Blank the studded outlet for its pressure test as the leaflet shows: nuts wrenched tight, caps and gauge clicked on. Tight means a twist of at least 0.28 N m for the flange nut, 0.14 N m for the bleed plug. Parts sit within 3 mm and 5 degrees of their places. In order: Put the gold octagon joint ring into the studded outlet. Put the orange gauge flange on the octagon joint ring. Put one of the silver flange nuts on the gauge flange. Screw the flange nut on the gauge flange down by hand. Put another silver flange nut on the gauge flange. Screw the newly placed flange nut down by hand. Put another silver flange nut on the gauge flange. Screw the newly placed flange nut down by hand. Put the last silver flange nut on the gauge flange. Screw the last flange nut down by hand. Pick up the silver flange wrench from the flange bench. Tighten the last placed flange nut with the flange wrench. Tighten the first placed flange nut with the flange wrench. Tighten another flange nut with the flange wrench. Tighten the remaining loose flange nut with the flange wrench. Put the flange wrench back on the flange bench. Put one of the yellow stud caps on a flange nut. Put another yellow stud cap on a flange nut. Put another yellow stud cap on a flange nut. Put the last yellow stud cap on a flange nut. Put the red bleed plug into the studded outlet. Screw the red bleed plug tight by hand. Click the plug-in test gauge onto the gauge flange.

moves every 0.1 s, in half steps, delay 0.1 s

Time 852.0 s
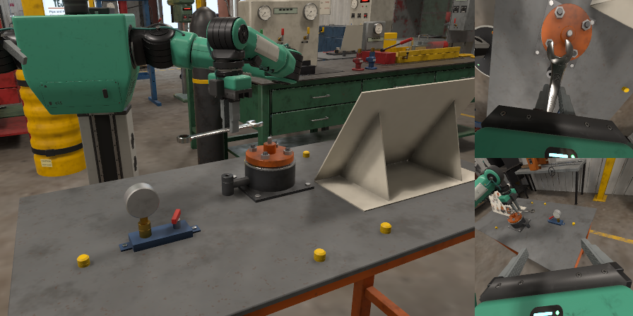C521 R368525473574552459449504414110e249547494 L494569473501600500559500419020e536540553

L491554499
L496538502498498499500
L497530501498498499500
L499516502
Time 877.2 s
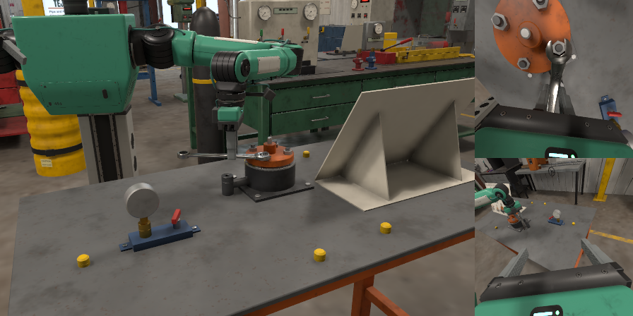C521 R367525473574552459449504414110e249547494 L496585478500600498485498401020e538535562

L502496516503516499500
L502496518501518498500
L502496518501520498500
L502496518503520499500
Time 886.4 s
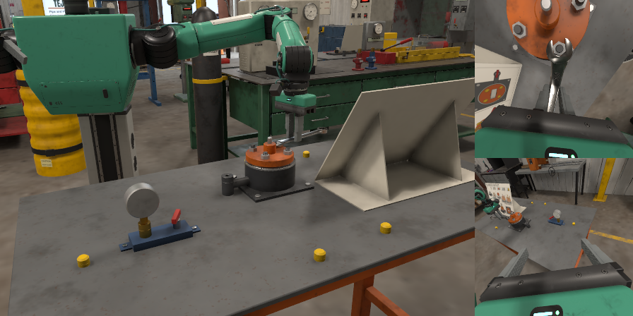C521 R368524474574552459449504414110e249547494 L538586511499600501442499581020e535510601

L515494474497542498500
L515494471497544498500
L513494470497544498500
L510494471497542498500
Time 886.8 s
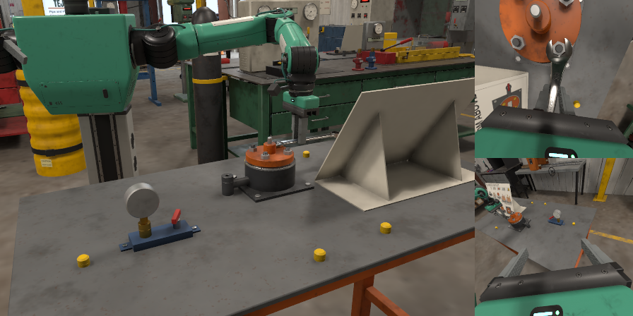C521 R368524474574552459449504414110e249547494 L541586507499600501466499594020e537512597

L508494477497530498500
L506494484497520498500
L503494488497514498500
L503494488497512498500
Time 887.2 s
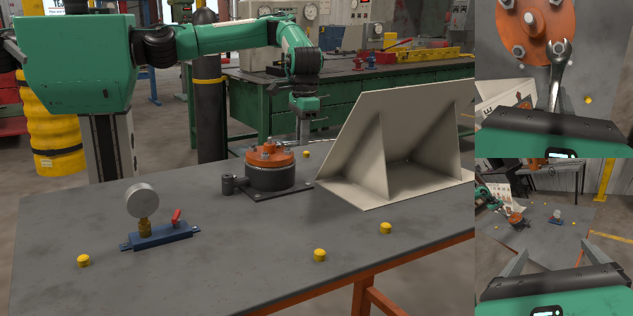C521 R368524474574552459449504414110e249547494 L542586503499600501483498598020e538514594

L503494488497512498500
L503494488497512498500
L502494489497512498500
hold
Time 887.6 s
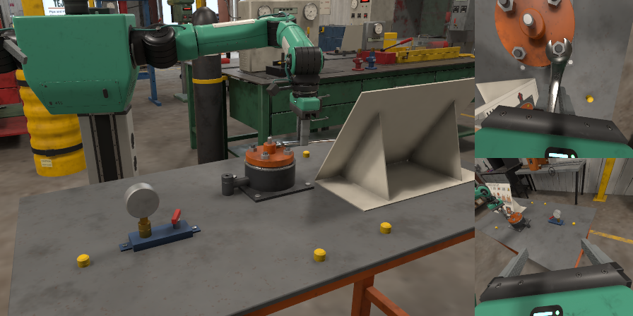C521 R368524474574552459449504414110e249547494 L543586503499600501486498599020e538515594

hold
hold
L502494489497512498500
L503494485497514498500
L503494485497518498500
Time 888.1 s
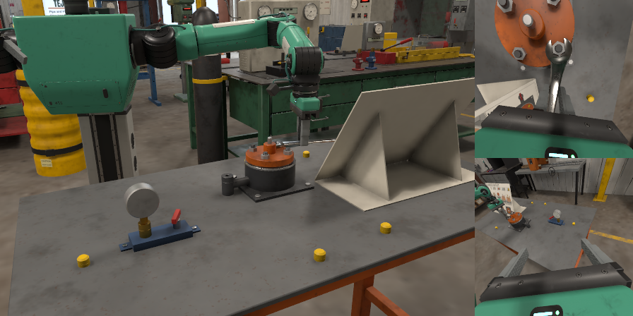C521 R368524474574552459449504414110e249547494 L543586503499600502488498599020e538515593

L502494482497518498500
L502494482497518498500
L502494482497518498500
L502494482495520497500
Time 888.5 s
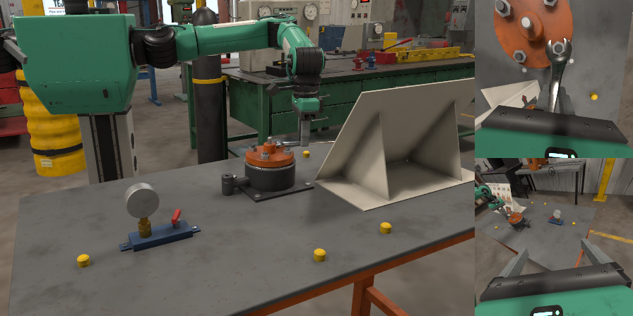C521 R368524474574552459449504414110e249547494 L543586501499600502494498600020e538516592

L502494482495520497500
L501494484497518498500
L500494486
hold
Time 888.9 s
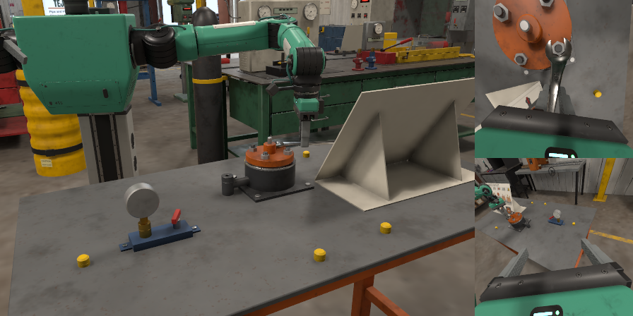C521 R368524474574552459449504414110e249547494 L543586500499600502502498600020e538517591

L501494488495510497500
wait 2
L501494491495504497500
L501494496495500497500
L501494496497500498500
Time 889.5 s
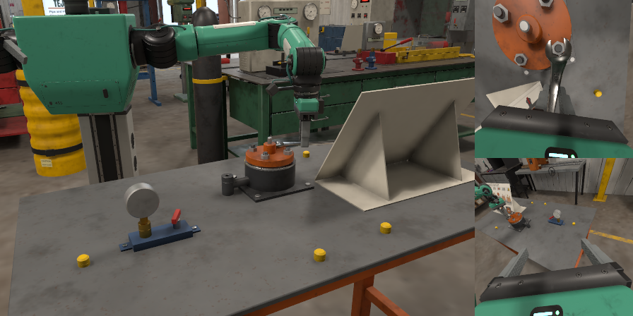C521 R368524474574552459449504414110e249547494 L543586500499600502502498600020e538517591

hold
L499494494497502498500
hold
hold
L500494500497496498500
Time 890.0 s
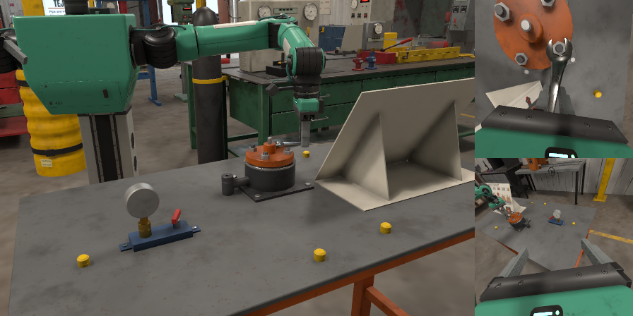C521 R368524474574552459449504414110e249547494 L543586500499600501500499600020e538516591

L501494506497490498500
L511494509498490499500
L523494513
L528490512
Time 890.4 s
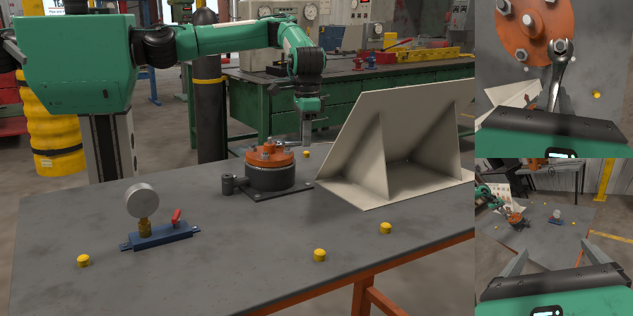C521 R368525473574552459449504414110e249547494 L545585501500600501496499600020e538515592

L524482511
L508460513498492499500
L491440518498482499500e495494521
L470428530500468500500
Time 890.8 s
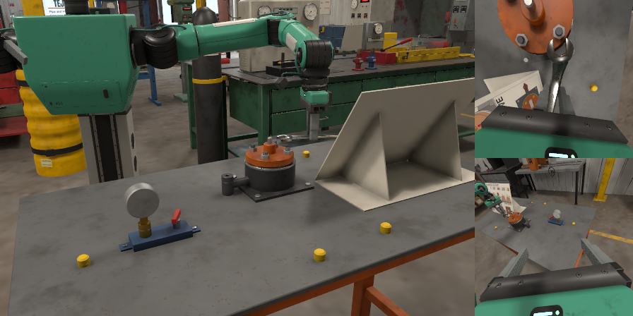C521 R368525473574553459449504414110e249547494 L549580503500600500491500600020e537514595

L455428542500454500500
L455448542500440500500
L462472535499430502500
L467490531501426503500
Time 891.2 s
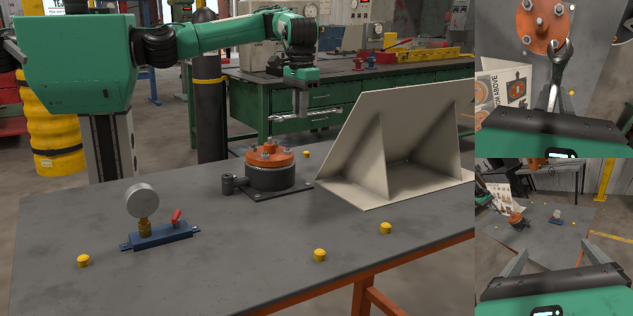C521 R368524474574552459449504414110e249547494 L541568511500600500455500589020e535509603

L467496531500426500500
L464502531500426500500e489488524
L464510531499430502500
L461534536499438502500
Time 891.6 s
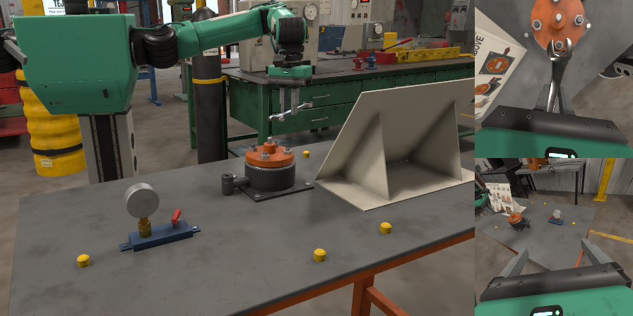C521 R368525474574552459449504414110e249547494 L534568517500600500415500553020e532505610

L456556540500450500500
L463556533500466500500
L477544520500480500500
L491534511500490500500
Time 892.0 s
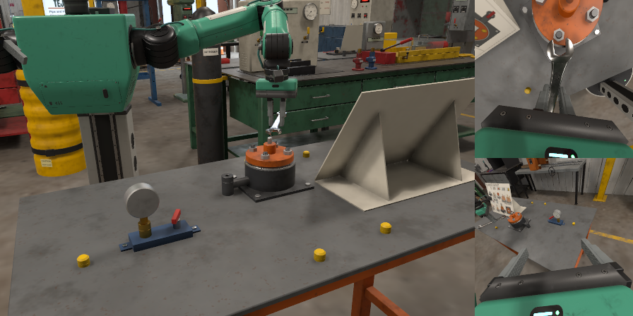C521 R368524474574552459449504414110e249547494 L527579524500600500403500522020e529501615

L496526502
L499514502
hold
L498496503
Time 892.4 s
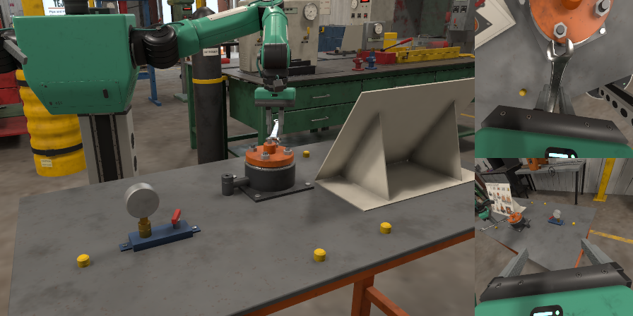C521 R368525473574553459449504414110e249547494 L526585525500600500402500520020e530501614

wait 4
L497496501
hold
hold
hold
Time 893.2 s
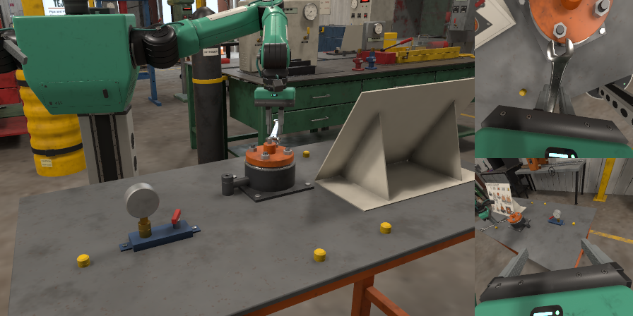C521 R368524474574552459449504414110e249547494 L526584524500600500402500520020e530501614

L494502501500496500500
L491504499500494500500
L491502499
L494498498
L497498498
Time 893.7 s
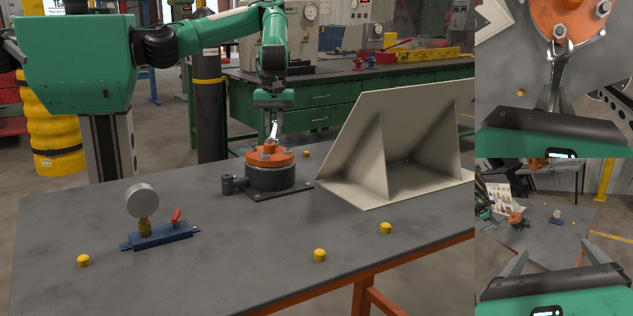C521 R368524474574552459449504414110e249547494 L525586524500600500401500517020e530501613

L499498497
L504496498500504500500
L507496500500508500500
L512496501500512500500
